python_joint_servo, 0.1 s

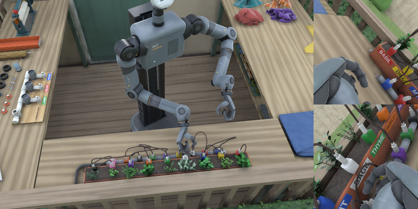R joints 6 3 -32 88 -49 -66 167, 620 -124 67, 90 22 -37, 8 -93 -36, 8, tips 17 29 108, 25 63 109, 6 44 75, -13 40 66. L joints 9 63 -45 118 12 -23 137, 546 131 105, 26 -88 -39, -83 -41 37, 14, tips 17 -25 107, 26 -67 109, 6 -44 75, -13 -40 66. Torso joints 734. Base. Camera 1157 -603 1412, -54 28 -80, 49 87 -3
right.servo_j([0.106, 0.054, -0.562, 1.541, -0.853, -1.150, 2.909])
right.gripper.move(0.008)
right.move_thumb(0.017, 0.029, 0.108)
right.move_index(0.025, 0.063, 0.109)
right.move_middle(0.006, 0.044, 0.075)
right.move_ring(-0.013, 0.040, 0.066)
left.servo_j([0.152, 1.094, -0.784, 2.062, 0.210, -0.410, 2.390])
left.gripper.move(0.014)
left.move_thumb(0.017, -0.025, 0.107)
left.move_index(0.026, -0.067, 0.109)
left.move_middle(0.006, -0.044, 0.075)
left.move_ring(-0.013, -0.040, 0.066)
torso.move(0.734)
base.move(0.000, 0.000, 0.000)

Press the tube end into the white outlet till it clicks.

right.servo_j([0.016, 0.065, -0.588, 1.648, -0.883, -1.173, 2.891])
right.move_thumb(0.018, 0.029, 0.108)
right.move_index(0.026, 0.064, 0.109)
right.move_ring(-0.013, 0.040, 0.067)
left.servo_j([0.149, 1.094, -0.782, 2.063, 0.208, -0.410, 2.390])
left.move_thumb(0.017, -0.024, 0.108)
left.move_index(0.026, -0.068, 0.109)
left.move_middle(0.006, -0.044, 0.074)
